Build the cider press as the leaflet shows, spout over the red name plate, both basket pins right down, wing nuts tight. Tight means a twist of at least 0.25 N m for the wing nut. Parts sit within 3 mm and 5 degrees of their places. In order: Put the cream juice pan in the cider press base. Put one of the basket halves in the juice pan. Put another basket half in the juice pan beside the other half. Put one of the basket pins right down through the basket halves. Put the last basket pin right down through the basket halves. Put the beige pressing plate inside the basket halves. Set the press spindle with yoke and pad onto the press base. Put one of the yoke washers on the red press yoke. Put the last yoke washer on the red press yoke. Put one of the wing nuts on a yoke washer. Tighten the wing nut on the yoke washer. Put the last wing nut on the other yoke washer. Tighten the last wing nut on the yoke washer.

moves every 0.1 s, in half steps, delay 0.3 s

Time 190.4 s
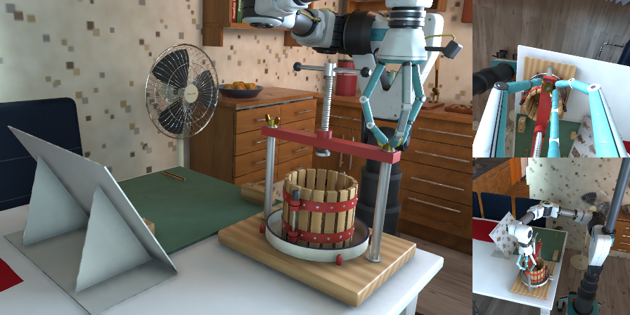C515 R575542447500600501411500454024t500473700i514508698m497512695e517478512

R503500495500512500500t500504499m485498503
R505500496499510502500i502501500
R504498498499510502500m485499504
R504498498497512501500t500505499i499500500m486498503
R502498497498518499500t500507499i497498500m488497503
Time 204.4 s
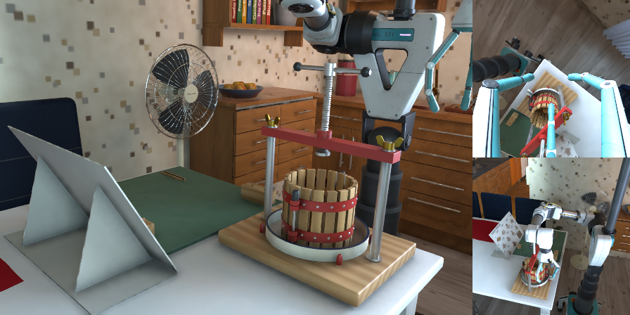C515 R613528459500600500443500418086t500450700i542525699m458525699e537469504

hold
hold
hold
hold
R501498503
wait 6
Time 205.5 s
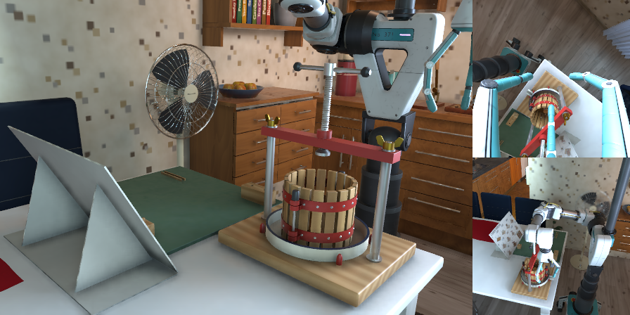C515 R612528459500600500443500418089t500449700i544526699m456526699e537469504

hold
hold
hold
hold
hold
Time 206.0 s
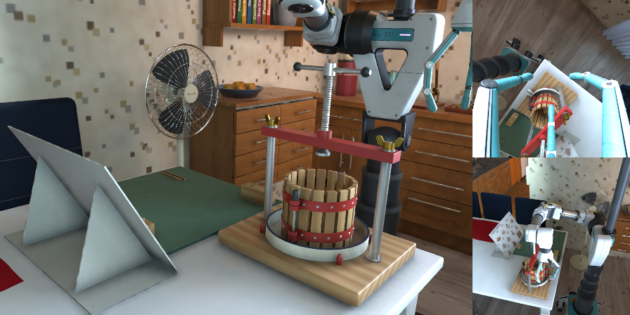C515 R612528459500600500443500418089t500449700i544526699m456526699e537469504

hold
hold
hold
hold
hold
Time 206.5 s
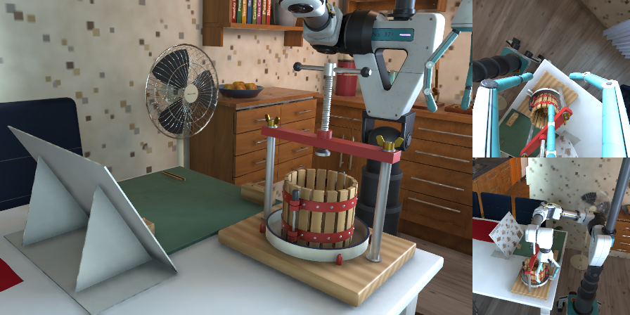C515 R612528459500600500443500418089t500449700i544526699m456526699e537469504

done
